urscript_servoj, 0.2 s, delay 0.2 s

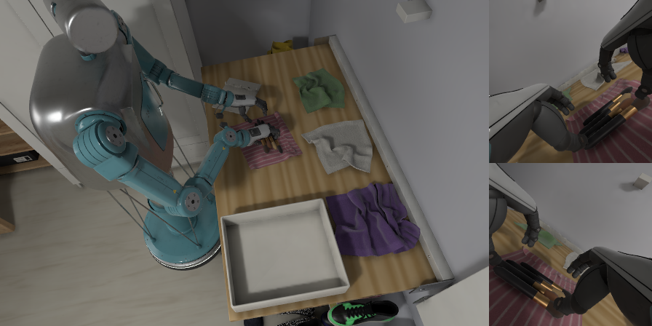R joints 28 16 -61 89 -19 -49 72, 497 -4 850, 32 22 -92, 93 10 35, 54, tips 15 13 124, 21 81 125, 4 82 125. L joints 11 22 -41 101 -20 -47 63, 483 120 849, 35 -16 -92, -94 -5 -35, 53, tips 15 -13 124, 21 -81 126, 4 -81 125. Torso joints 391. Base. Camera 372 -790 1915, 1 55 -84, 98 -18 -11
servoj([0.4893, 0.2746, -1.0677, 1.5563, -0.3317, -0.8493, 1.2619]) # right
rq_move(113) # right
set_thumb([0.015, 0.013, 0.124]) # right
set_index([0.021, 0.081, 0.125]) # right
set_middle([0.004, 0.082, 0.125]) # right
servoj([0.1918, 0.3911, -0.7096, 1.7622, -0.3560, -0.8183, 1.1081]) # left
rq_move(114) # left
set_thumb([0.015, -0.013, 0.124]) # left
set_index([0.021, -0.081, 0.126]) # left
set_middle([0.004, -0.081, 0.125]) # left
set_torso([0.391])
set_base([0.000, 0.000, 0.0000])

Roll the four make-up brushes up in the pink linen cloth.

servoj([0.6610, 0.2627, -1.0683, 1.4591, 0.0202, -0.9920, 1.0462]) # right
rq_move(146) # right
set_thumb([0.015, 0.019, 0.124]) # right
set_index([0.021, 0.075, 0.125]) # right
set_middle([0.004, 0.075, 0.125]) # right
servoj([0.3643, 0.3611, -0.7157, 1.6940, -0.1083, -1.0772, 0.9542]) # left
rq_move(146) # left
set_thumb([0.015, -0.019, 0.124]) # left
set_index([0.021, -0.075, 0.125]) # left
set_middle([0.004, -0.076, 0.125]) # left
